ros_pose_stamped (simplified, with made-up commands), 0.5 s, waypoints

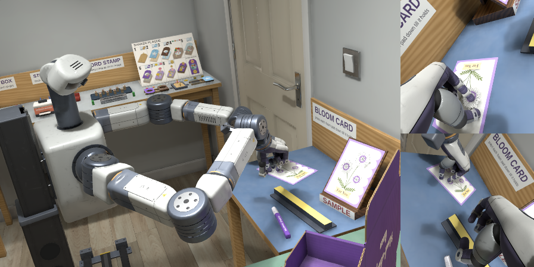R 550 -330 112, 0 0 -100, 91 42 0, 17, tips 17 25 106, 17 70 107, 6 43 74, -10 40 66, -21 39 60. L 685 -173 18, 6 -5 -100, -76 64 -7, 12, tips 16 -19 125, 18 -47 124, 6 -44 65, -10 -42 58, -21 -41 52. Base. Camera -103 -1329 757, 37 85 -38, 88 -45 -13
right_pose: {position: {x: 0.5501, y: -0.3297, z: 0.1122}, orientation: {x: -0.537, y: -0.844, z: 0.000, w: 0.001}}
right_gripper: {position: 0.0167}
right_thumb: {thumb_x: 0.0173, thumb_y: 0.0247, thumb_z: 0.1065}
right_index: {index_x: 0.0169, index_y: 0.0696, index_z: 0.1075}
right_middle: {middle_x: 0.0064, middle_y: 0.0432, middle_z: 0.0739}
right_ring: {ring_x: -0.0098, ring_y: 0.0401, ring_z: 0.0658}
right_little: {little_x: -0.0212, little_y: 0.0389, little_z: 0.0596}
left_pose: {position: {x: 0.6853, y: -0.1732, z: 0.0182}, orientation: {x: -0.423, y: 0.905, z: -0.033, w: 0.016}}
left_gripper: {position: 0.0120}
left_thumb: {thumb_x: 0.0159, thumb_y: -0.0186, thumb_z: 0.1249}
left_index: {index_x: 0.0176, index_y: -0.0469, index_z: 0.1239}
left_middle: {middle_x: 0.0060, middle_y: -0.0445, middle_z: 0.0647}
left_ring: {ring_x: -0.0096, ring_y: -0.0423, ring_z: 0.0578}
left_little: {little_x: -0.0210, little_y: -0.0413, little_z: 0.0522}
base: {forward: 0.0000, left: 0.0000, turn_left: 0.000}

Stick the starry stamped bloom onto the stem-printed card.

right_pose: {position: {x: 0.5502, y: -0.3297, z: 0.1121}, orientation: {x: -0.537, y: -0.844, z: 0.000, w: 0.001}}
right_gripper: {position: 0.0173}
right_thumb: {thumb_x: 0.0169, thumb_y: 0.0246, thumb_z: 0.1069}
right_index: {index_x: 0.0168, index_y: 0.0689, index_z: 0.1073}
right_middle: {middle_x: 0.0065, middle_y: 0.0432, middle_z: 0.0736}
right_ring: {ring_x: -0.0098, ring_y: 0.0400, ring_z: 0.0658}
right_little: {little_x: -0.0209, little_y: 0.0389, little_z: 0.0596}
left_pose: {position: {x: 0.6808, y: -0.1670, z: 0.0255}, orientation: {x: -0.423, y: 0.906, z: 0.020, w: -0.007}}
left_gripper: {position: 0.0060}
left_thumb: {thumb_x: 0.0151, thumb_y: -0.0322, thumb_z: 0.1243}
left_index: {index_x: 0.0155, index_y: -0.0624, index_z: 0.1255}
left_middle: {middle_x: 0.0061, middle_y: -0.0433, middle_z: 0.0744}
left_ring: {ring_x: -0.0097, ring_y: -0.0404, ring_z: 0.0654}
left_little: {little_x: -0.0212, little_y: -0.0395, little_z: 0.0585}
base: {forward: -0.0001, left: 0.0000, turn_left: 0.000}
